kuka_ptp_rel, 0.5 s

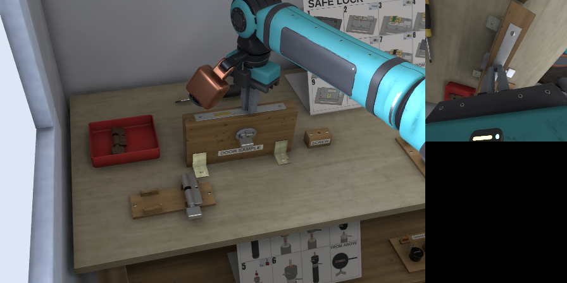R joints 26 6 88 0 86 -105, 655 -285 145, -1 0 -100, -98 18 1, 8. Base. Camera 307 473 800, 37 -64 -68, -86 -52 2

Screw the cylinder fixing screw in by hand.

PTP_REL {A1 -0.03, A2 -0.07, A3 0.09, A4 -0.08, A5 -0.18, A6 58.42}
GRIP(0.0)
